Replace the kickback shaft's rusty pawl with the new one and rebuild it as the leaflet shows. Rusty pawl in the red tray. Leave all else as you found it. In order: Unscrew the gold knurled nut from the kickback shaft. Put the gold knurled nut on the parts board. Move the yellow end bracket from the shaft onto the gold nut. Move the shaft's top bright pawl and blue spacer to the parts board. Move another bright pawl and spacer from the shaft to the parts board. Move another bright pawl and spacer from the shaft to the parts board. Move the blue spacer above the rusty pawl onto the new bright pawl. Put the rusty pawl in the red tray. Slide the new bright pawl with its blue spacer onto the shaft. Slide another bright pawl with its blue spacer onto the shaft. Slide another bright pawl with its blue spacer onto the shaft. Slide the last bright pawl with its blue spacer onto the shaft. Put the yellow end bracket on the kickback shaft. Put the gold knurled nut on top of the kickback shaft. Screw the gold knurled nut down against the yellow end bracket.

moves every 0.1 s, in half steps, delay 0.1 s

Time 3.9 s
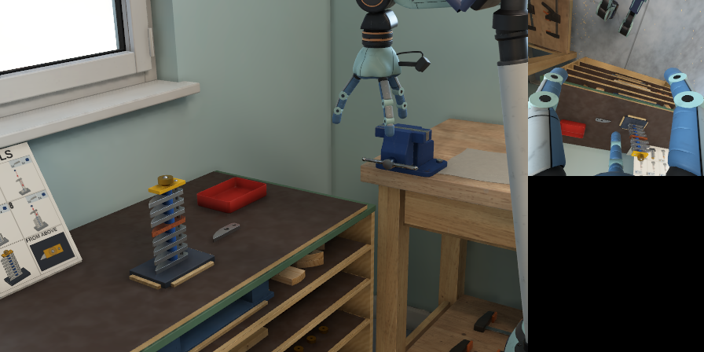C519 R552592597500600500423500436142t500418647i571541647m429541647e630533558

hold
B502502500
B508506500
B516513500
B523519500
B530525499
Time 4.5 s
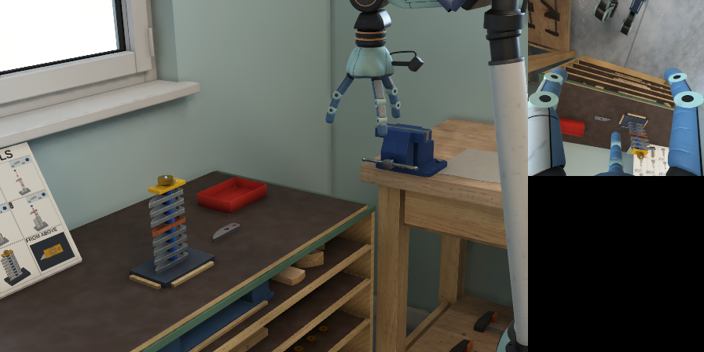C519 R545592599499600500423500436142t500418647i571541647m429541647e623533560

B535529499
B539532499
B541534500
B542535500
B541534499
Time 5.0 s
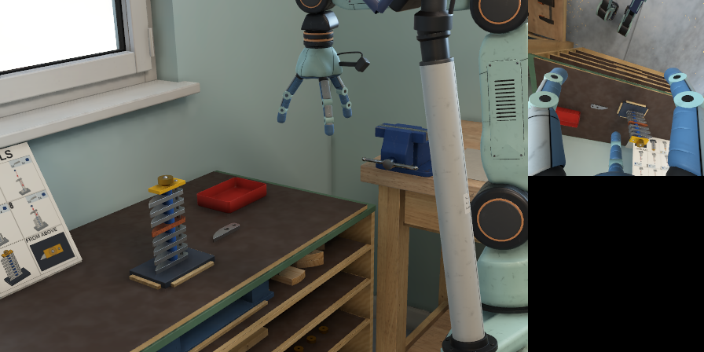C519 R518592604500600500423500437142t500418647i571541647m429541647e596533565

B539532499
B536530500
B530525500
B524520499
B517514499
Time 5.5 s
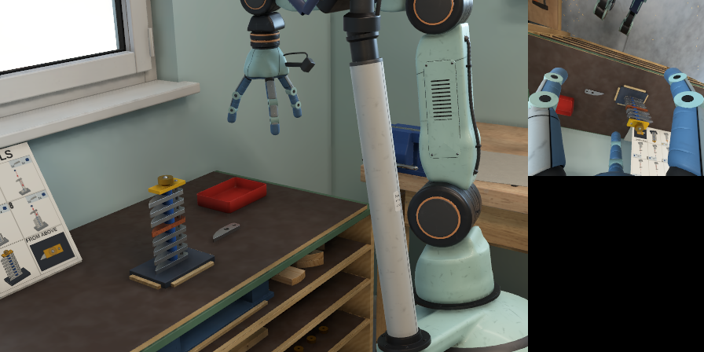C519 R494592609500600500422500437142t500418647i571541647m429541647e573533570

B510508500
hold
hold
hold
hold
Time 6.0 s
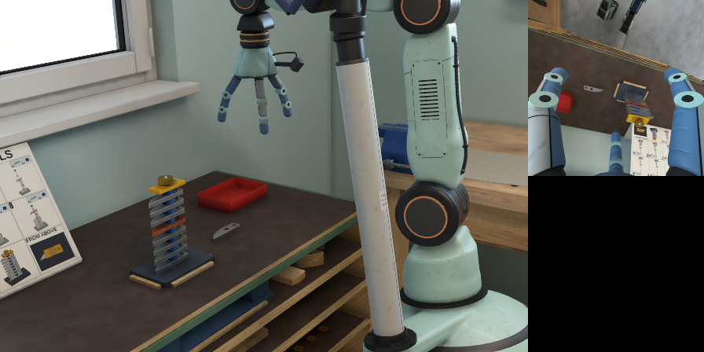C519 R492592610500600500422500437142t500418647i571541647m429541647e570533570

hold
hold
hold
R486506499500528500500t500511500i491495500m509495500
R472510498500560500500t500512500i490494500m510494500
R460514498500580500500t500511500i491495500m509495500
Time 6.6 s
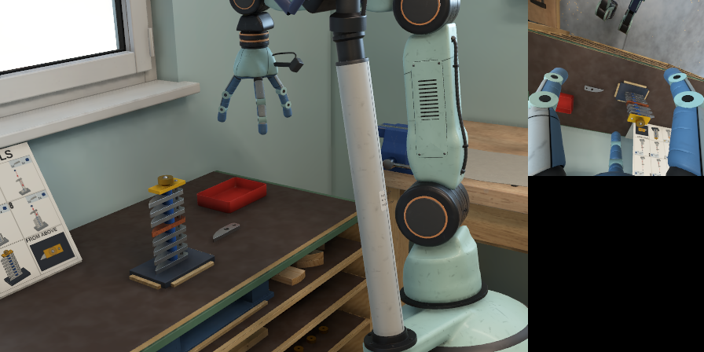C519 R490593610500600500414500449135t500424647i566538647m434538647e568533572

R458516498500590500500t500507499i491495499m509495499
R458516498500594500500t500506500i491495500m509495500
R455518497500596500500t500505500i491495500m509495500
R455518497501596501500t500506500i490494500m510494500
R455518497501598501500t500507500i490494500m510494500
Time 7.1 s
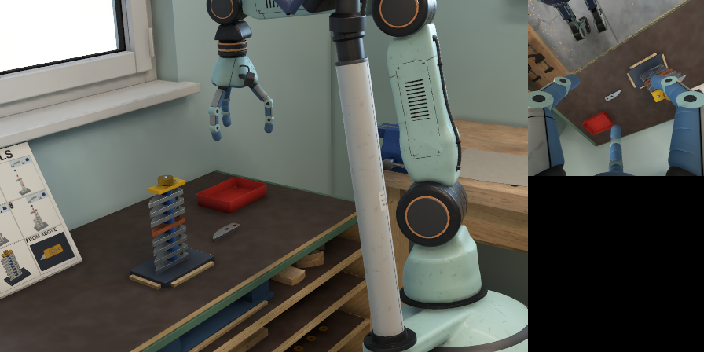C519 R478597609501600501405500531106t500436647i552530647m448530647e558535576

R458516498500596500500t500508500i490494500m510494500
R456516499500594500500t500508500i490494500m510494500
R455516497501598501500t500508500i490494500m510494500
R455518497501598501500t500508500i490494500m510494500
R456518496500596503500t500508500i489494500m511494500
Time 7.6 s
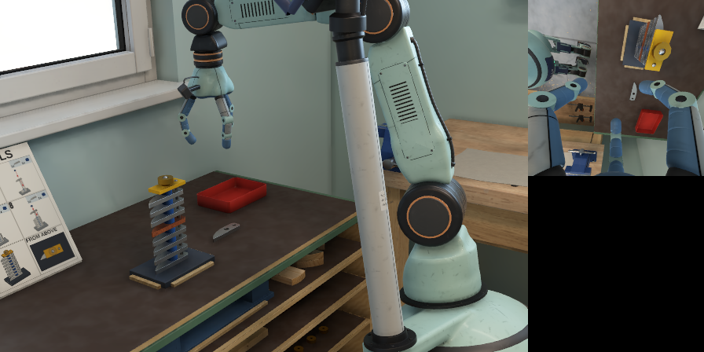C519 R466602608501600501467500594075t500448647i537521647m463521647e547538579

R455516497500596503500t500511500i495497500m505497500
R455516497500598500500t500512500i495497500m505497500
R455518497500598500500t500512500
R456518499501594501500t500503499i493496498m507496498
R458516498501596501500t500514496i480489492m520489492
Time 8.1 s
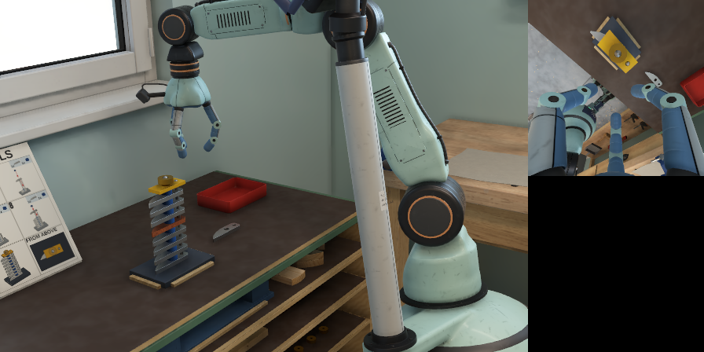C519 R454606608501600500553500585050t500465647i528516647m472516647e536543581

R456516496500596500500t500505499i495497498m505497498
R455516497500596500500t500514496i488493495m512493495
R460516498500586500500t500496502i511506504m489506504
R469512498501570501500
R482506498501542501500t500493503
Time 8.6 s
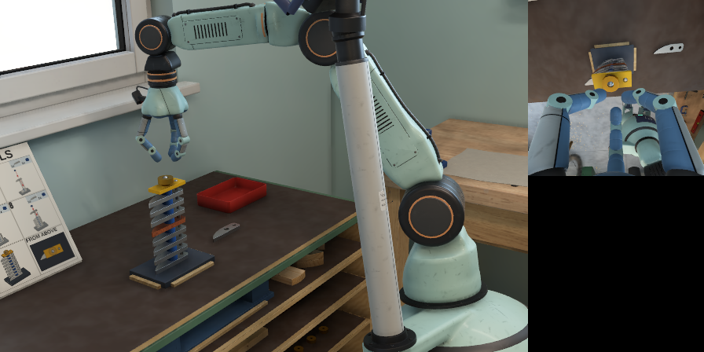C519 R443611607501600499599499517031t500473645i519511644m481511644e526549583

R493502498
R500500500500502500500
Ri501501500m499501500
R500502500
R500514500
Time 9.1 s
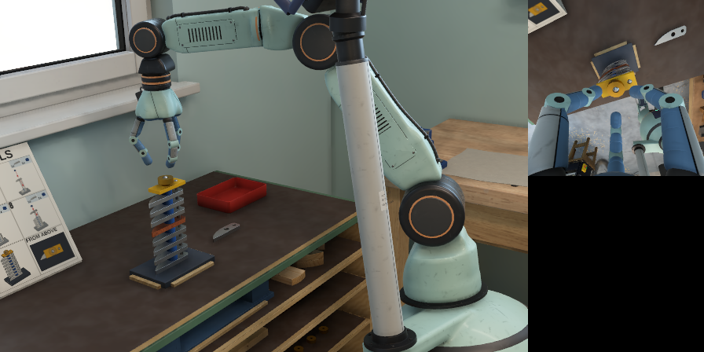C519 R441611607500600500600500504047t500468647i527516646m473516646e525549583

R501526499
R501534499
R501538499
R501534499
R501526499
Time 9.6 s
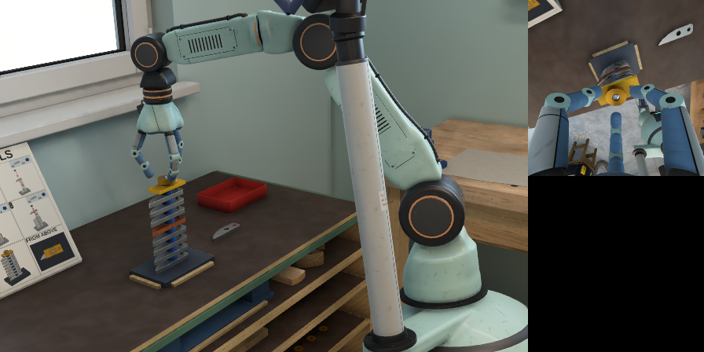C519 R441620606500600500600500505047t500468647i527516646m473516646e525549583

R500514500
hold
hold
Rt500512500i490494500m510494500
hold
Rt500506500i495497500m505497500
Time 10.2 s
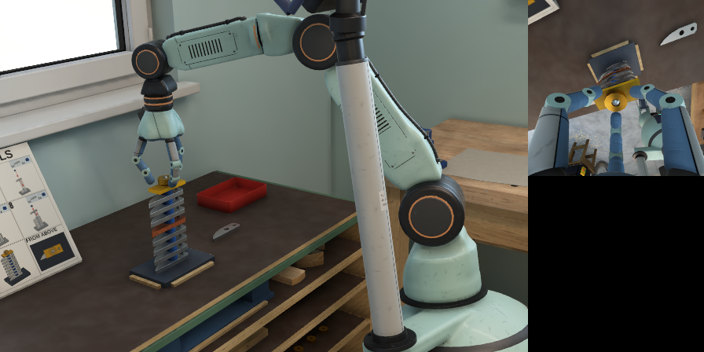C519 R441622606500600500600500505037t500474647i523513647m477513647e525550583

Rt500504498i495497498m505497498
Rt500509495i490494494m510494494
Rt500514493i484490491m516491491
Rt500511495i487493494m512493494
Rt500508497i491495496m509495496
hold
hold
Rm509494496
hold
R501496499
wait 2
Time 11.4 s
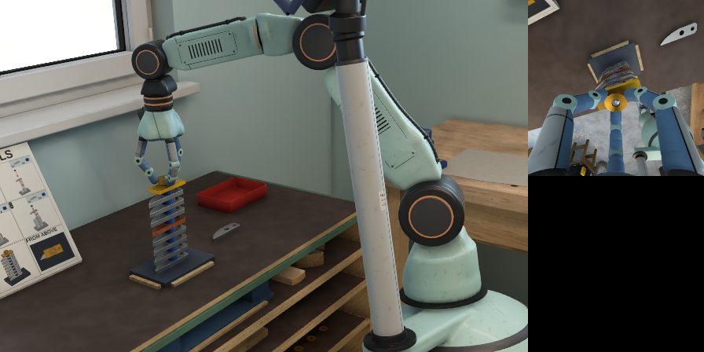C519 R441622606500600500600500504028t500478646i519511646m481511646e525550583

R501498499500494500500t500509496i490494495m510494495
R501498499500488500500t500510496i489494495m511493495
R501496499500478500500t500512495i487492494m513493494
R501496499500468500500t500514494i486491492m515492492
R501498499500454500500i486490492m517492492
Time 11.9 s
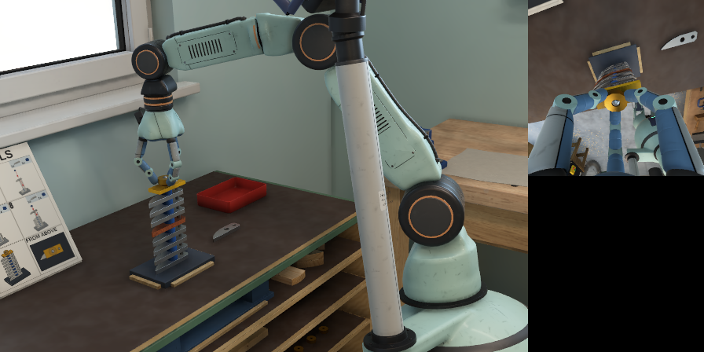C519 R441622606500600500598500520027t500478646i517512646m480509646e525549583

R501498499500444500500i487488492m517494492
R501496501500434500500m518496492
R501496501500426500500t500513494i488485492m518499492
R501498501499422501500i490482492m519501492
R501496501499420501500i492479492m521504492
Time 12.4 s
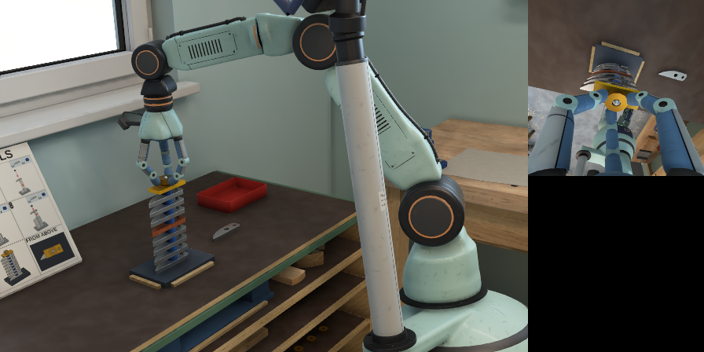C519 R441622606500600500569500573026t500479646i514516645m479503645e525549583

R501496501500424500500i493478491m521505492
R499498501500432500500t500510496i491486493m515500494
R497498503500448500500t500503499i494497498m503498499
R497498503500466500500t500499500i497502499m497498500
R496498501500484500500t500497500i499503500m495499500
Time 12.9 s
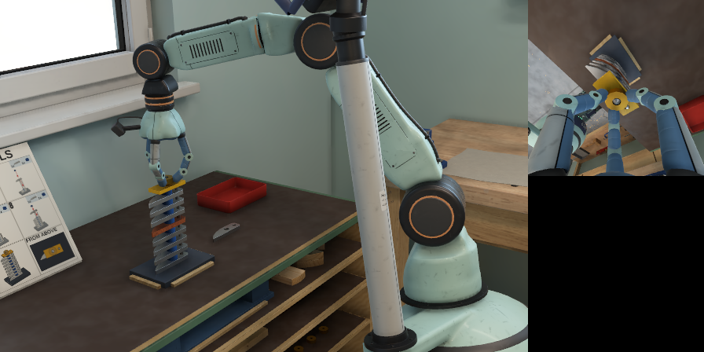C519 R442622606500600500521500598028t500478646i518515646m480506645e525549583

Rt500497500i500504500m495500500
hold
hold
Rt500499500i503499500m500504500
Rt500498500i504497500m500506501
Ri505496500m500506501
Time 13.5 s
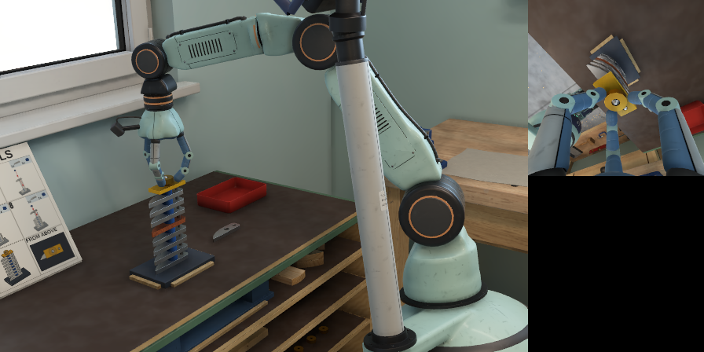C519 R441621606500600500520500598035t500475646i519517646m476508645e525550583

R500502500m500504501
hold
Rm500502500
hold
Rm500501500
R500500500500496500500t500504500i497498500m504498500
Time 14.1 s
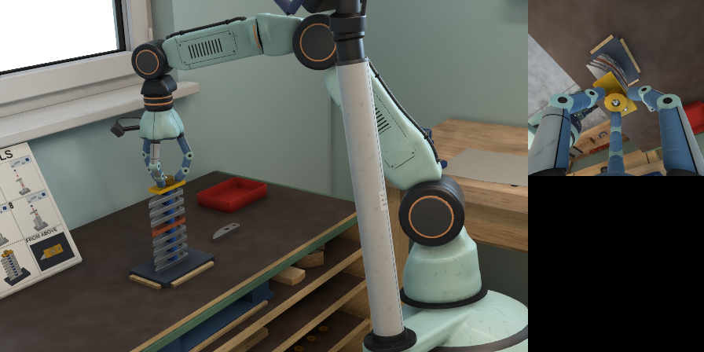C519 R441622606500600500520500598038t500473646i523514646m476514646e525550583

R500500500500492500500
R500500500500478500500t500504500m504498500
R500500500500456500500t500504500i497498500m504498500
R500500500500434500500t500504500i497498501m504498500
R500500500500414500500t500502499i499498499m503499499
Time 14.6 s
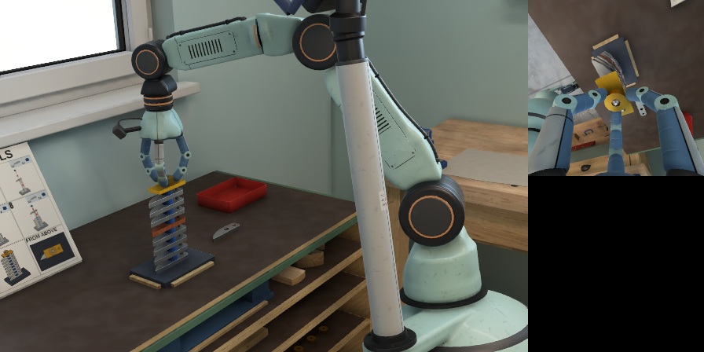C519 R441622606500600500488500599030t500478647i520513647m480511647e525550583

R501500501499402501500t500507497i492494496m509495496
R501500501499398501500t500512494i486490492m515491492
R500500500500396500500t500514494i484489491m517490491
R500500500500400500500m516491491
R500498500500398500500
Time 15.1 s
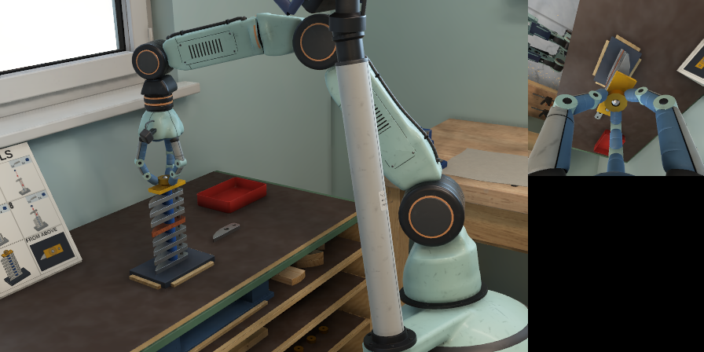C519 R441622606500600500418500558027t500479646i519512646m482510646e525549583

R501498501500396500500i485490492
R500498500500398500500m515491492
R500498500500398500500
R501498501500396500500
R501498501500396500500
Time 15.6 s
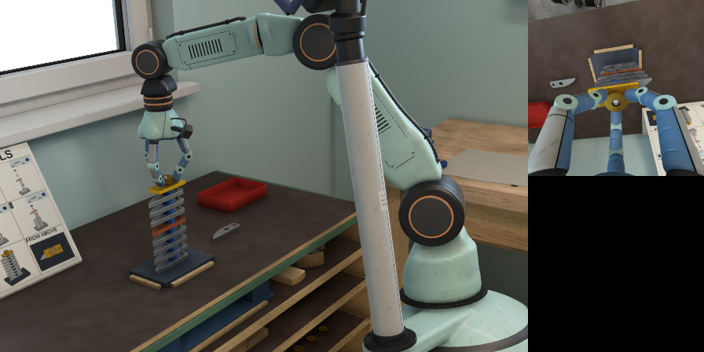C519 R441622606500600500410500457027t500479646i519512646m482511646e525550583

R501498501500400500500
R500498500499398501500
R500498500499398501500
R501498501500398500500
R501498501500398500500
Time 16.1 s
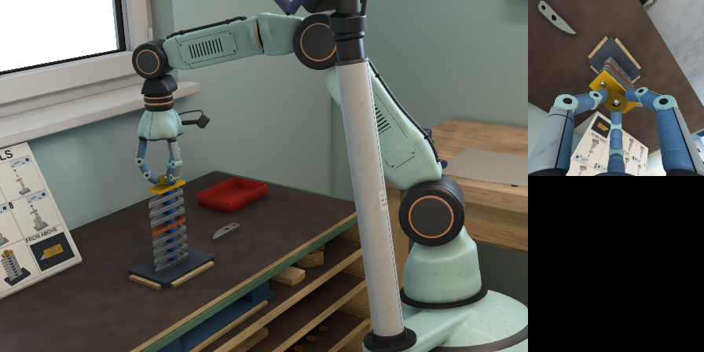C519 R441622606500600500482500402027t500479646i519512646m482511646e525549583

R500498500500398500500
R500498500500398500500
R500498500500398500500
R501498501500408500500t500506497i492494496m508495496
R501498501499424501500t500501500i499500500m501500500
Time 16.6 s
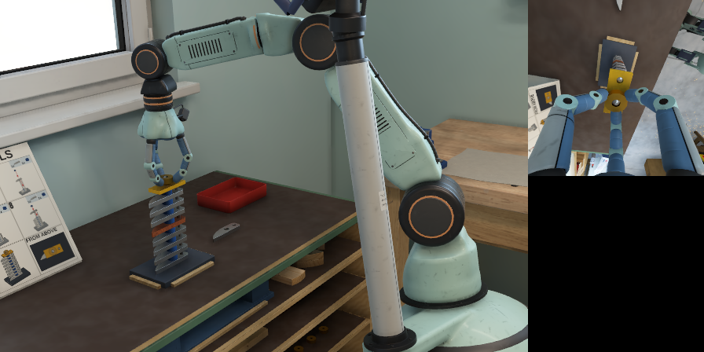C519 R441622606500600500568500427027t500479646i519512646m481511646e525550583

R500498500499448501500t500498500i502501500m498501500
R500500500500476500500t500496500i504502500m497502500
hold
Ri502500500
Rt500498500m499501500
R500500500500514500500i501499500m499501500
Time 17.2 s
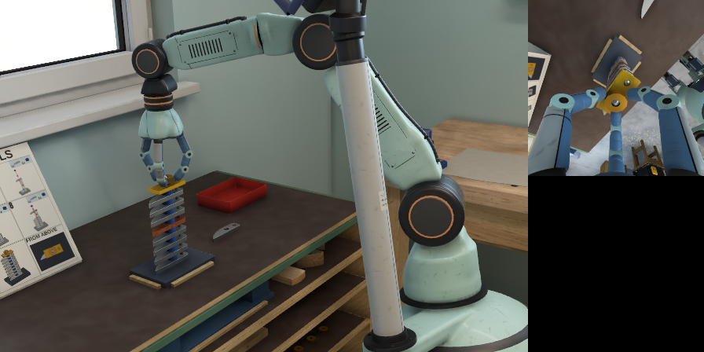C519 R441621606500600500583500445036t500474646i522514646m478513646e525549583

R500500500500540500500m499501500
R500498500500568500500m499501500
R500498500500590500500i501500500
R500498500501602499500i501500500
R500500500501608499500i501500500
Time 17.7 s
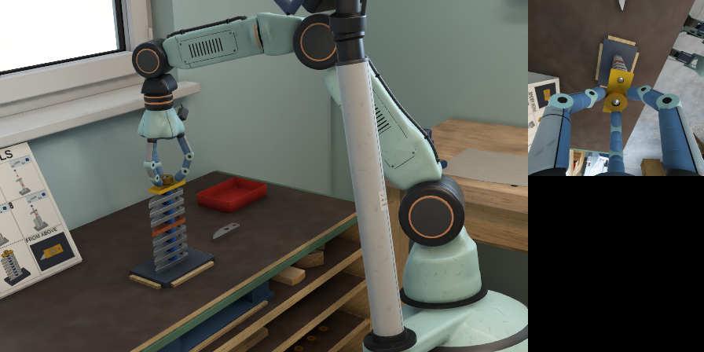C519 R441621606500600500541500409038t500473646i523513646m477514646e525549583

R500500500500608500500
R500500500500610500500i500500501
R500498500500608500500
R500500500500608500500
R500500500500608500500
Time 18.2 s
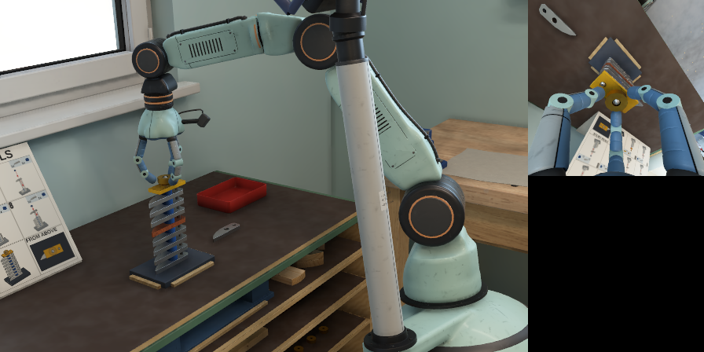C519 R441621606500600500445500416038t500473646i524513647m477514646e525549583

R500500500500608500500
R500500500500608500500
R500500500500608500500
R500500500499606499500
R500500500499606499500
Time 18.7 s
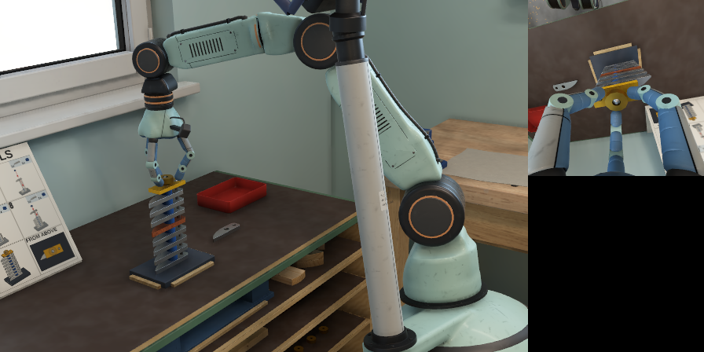C519 R441621606500600500400500502038t500473646i524513647m477514646e525549583

R500500500500608500500
R500500500501608499500
R500500500501606499500
R500500500500608500500
R500500500500608500500
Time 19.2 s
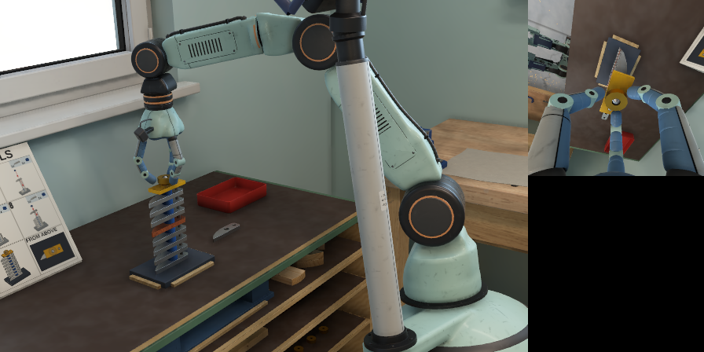C519 R441621606500600500440500580038t500473646i524513647m477514646e525550583

R500500500500608500500
R500500500500606500500
R500500500501608499500
R500500500501610499500
R500502500500608500500
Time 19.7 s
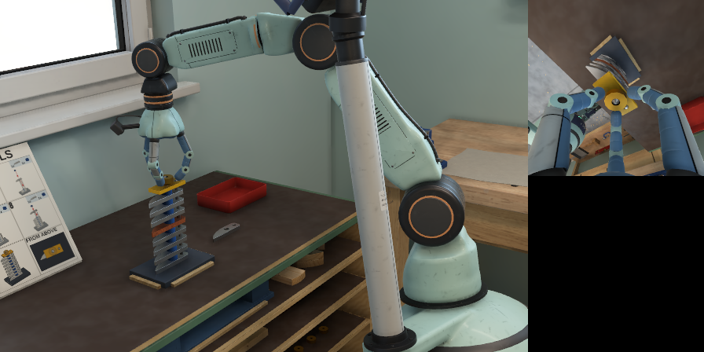C519 R441621606500600500544500590038t500473646i524513647m477514646e525550583

R500502500501608501500t500504500i495498499m504497500
R500500500501608499500i495498499
R500500500500598500500t500504500i495498500
R500502500500580500500t500499500i496498500m504498500
Rt500502499i497498499m503498499
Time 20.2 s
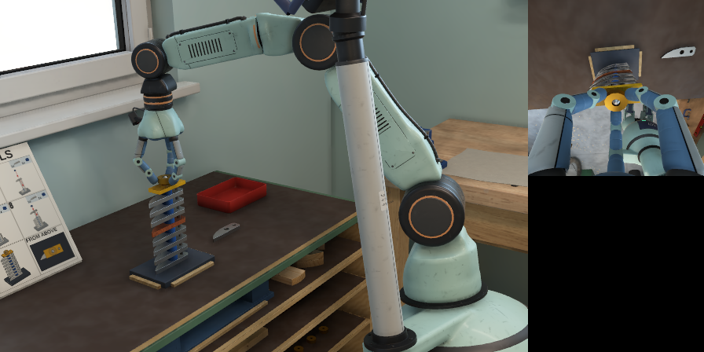C519 R441621606500600500599500515031t500477646i520511647m480512647e525549583

R500500500500484500500t500507497i490495495m510494495
R500500500500436500500t500512495i485492492m514491492
R500500500500406500500t500509497i489493494m512493494
R499498499500392500500i489492494
R499498499500390500500t500510496i488491493m514493493
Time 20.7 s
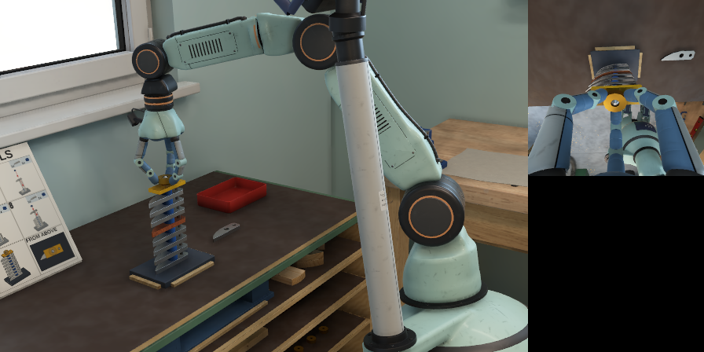C519 R442622607500600500590500544027t500478646i518511646m482511646e525549583

R500498500499390501500t500512495i486490492m515492492
R501498499499388501500i485490492m516491492
R501498499500390500500
R501498499500390500500
R501498499500388500500
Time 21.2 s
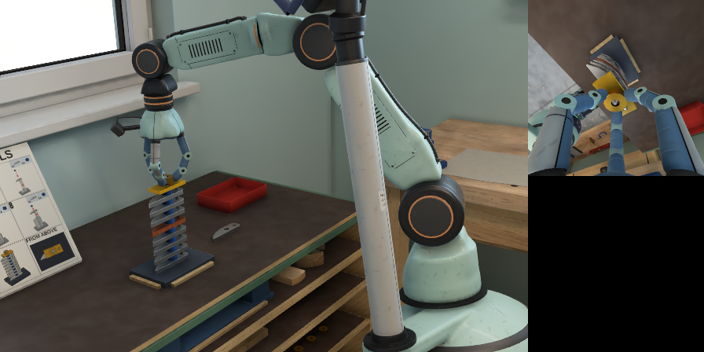C519 R441621607500600500499500600027t500478646i519511646m483511645e525549583

R501498499500388500500
R501498499500390500500
R501498499499388501500
R503498500499392501500
R503498500500390500500
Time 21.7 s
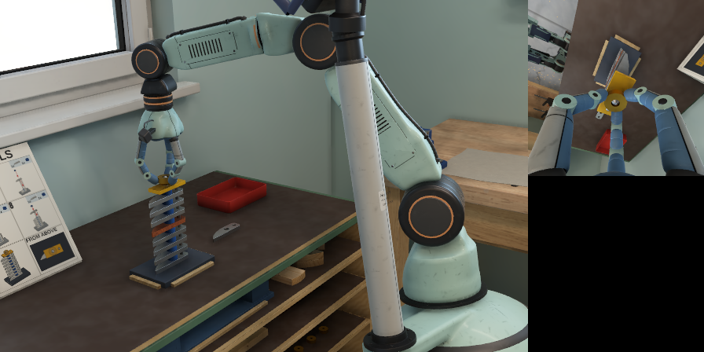C519 R441621606499600500413500550027t500478646i519511646m483511646e525549583

R503498500500390500500
R501498501500390500500
R501498501500388500500
R501498501500388500500
R501498501500390500500
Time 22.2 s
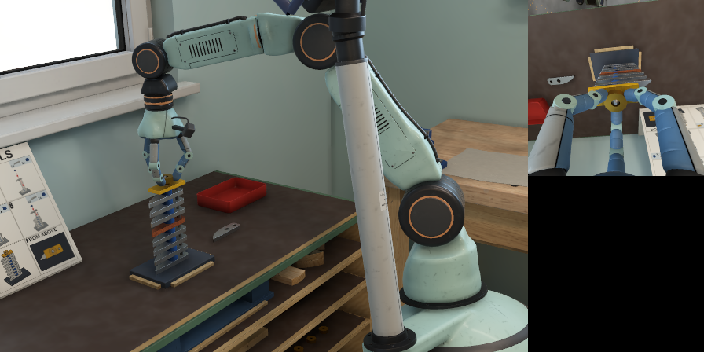C519 R441621606500600500412500452027t500478646i519511646m483512646e525549583

R501498501500388500500
R501498501500388500500
R501498501500390500500
R501498501500392500500
R501498501500390500500
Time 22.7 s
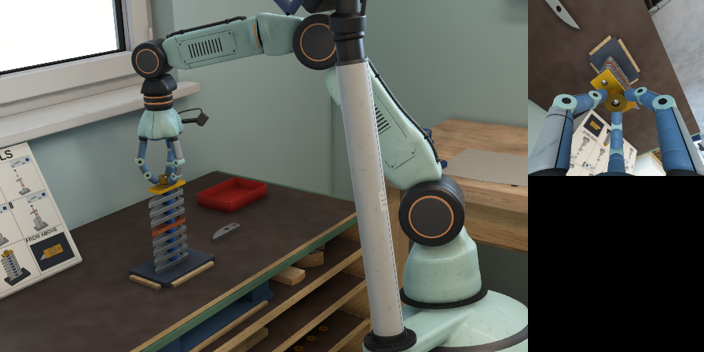C519 R441621606500600500496500400027t500478646i519511646m482512646e525549583

R501498501500388500500
R501498501499390501500
R499498501499400501500t500506497i492494496m508495496
R499498501500420500500t500501500i500500501m501500500
R500500500500446500500t500498500i502501500m498501500
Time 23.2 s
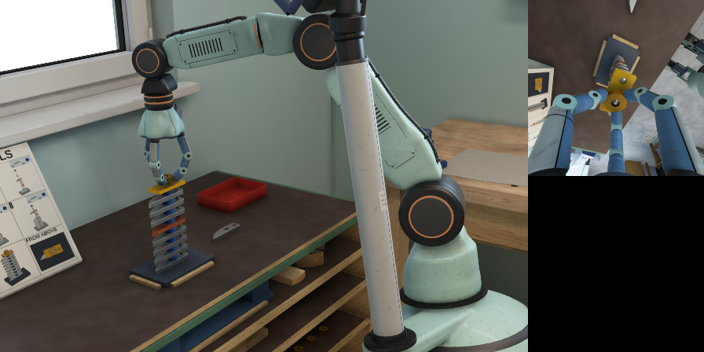C519 R441621606500600500581500441028t500478646i519511646m482512646e525550583

R500500500500474500500t500496500i503501500m497502500
R500500500500494500500
Rt500499500m499501500
Rt500499500i502501500m498501500
R500500500500514500500t500499501m498500500
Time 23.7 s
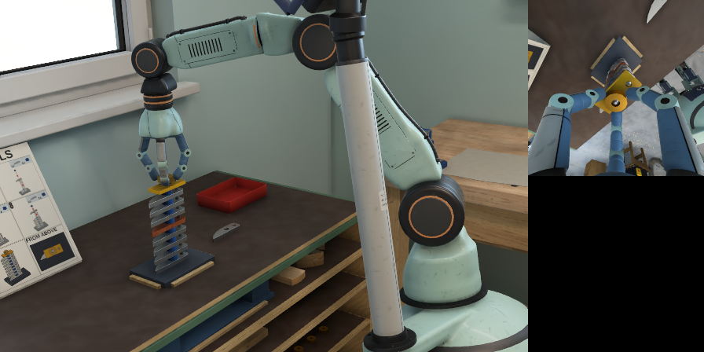C519 R441621606500600500590500457035t500475646i522513646m479514646e525550583

R500500500500540500500
R500500500500570500500
R500500500500594500500t500499500i501500500
R500500500500606500500m499500500
R500500500501610499500
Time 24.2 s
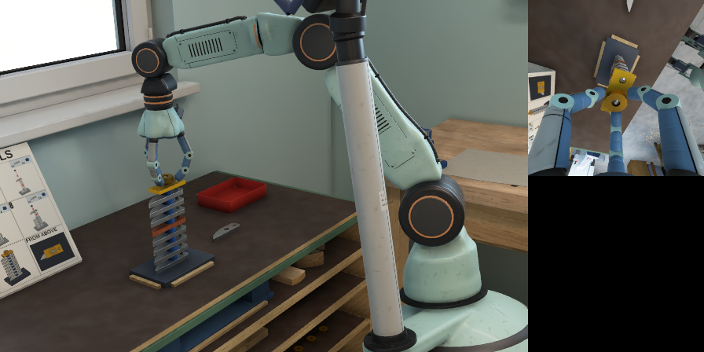C519 R441621606500600500551500414038t500473647i523513646m477514646e525549583

R500500500501610499500
R500500500500612500500
R500500500500610500500
R500500500500610500500
R500500500501610499500
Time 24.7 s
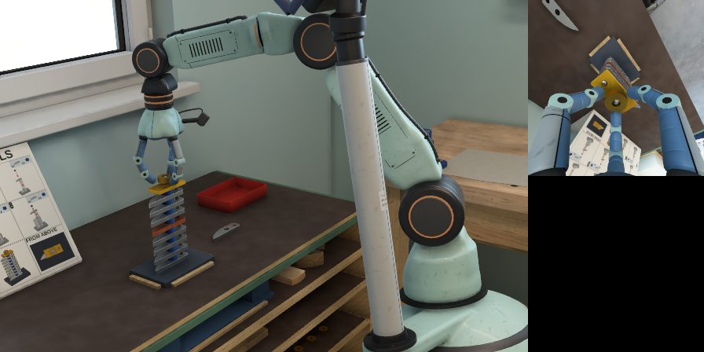C519 R442621606500600500462500407039t500473646i524513647m476514646e525549583

R500500500500612500500
R500500500500612500500
R500500500500610500500
R500500500500612500500
R500500500500610500500
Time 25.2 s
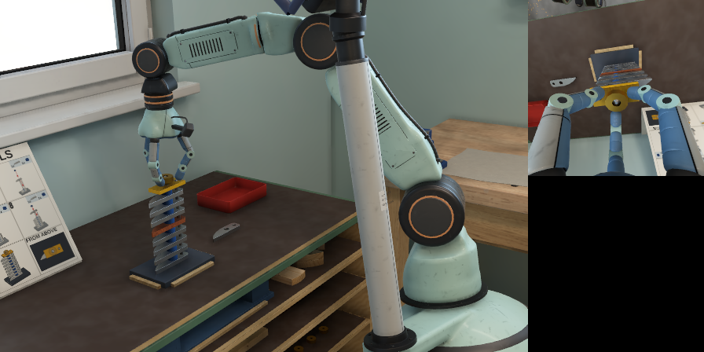C519 R441621606500600500400500495039t500473646i524513647m476514646e525549583

R500500500500610500500
R500500500500608500500
R500500500500608500500
R500500500500610500500
R500500500500610500500
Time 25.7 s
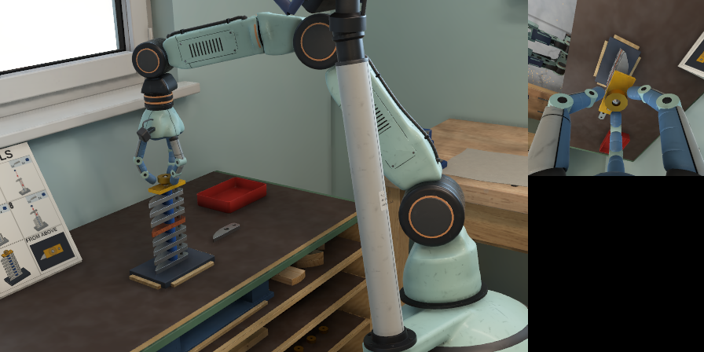C519 R441621606500600500444500583039t500473646i524513647m476514646e525549583

R500500500500610500500
R500500500500612500500
R500500500500610500500
R500500500500612500500
R500500500500612500500
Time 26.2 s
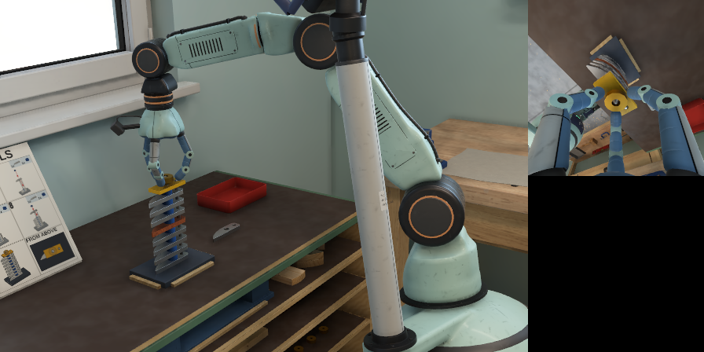C519 R441621606500600500542500591039t500473646i524513647m476514646e525549583

R500500500501610499500t500505500i496498500m504498500
R500500500501610499500
R500500500500600500500t500505500i496498500
R500500500500582500500t500505500i496498500m504498500
Rt500500501i499500500
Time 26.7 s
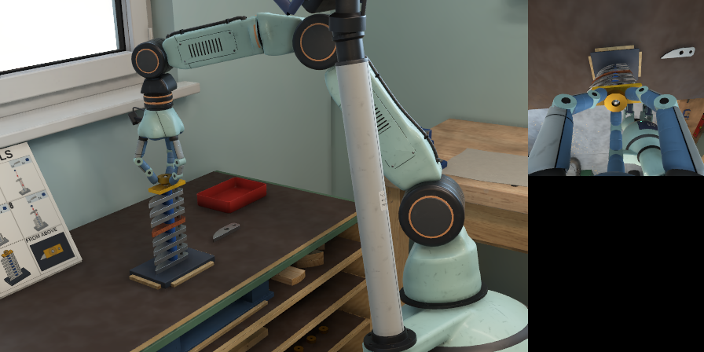C519 R441621606500600500599500516031t500477647i521512647m480512646e525549583

R500500500500484500500t500503499i496498499m503497499
R500500500500436500500t500509496i489494495m509493495
R500500500500406500500t500514493i483490491m515490491
R500500500500394500500t500514493i484489491m517491491
R500498500499392501500
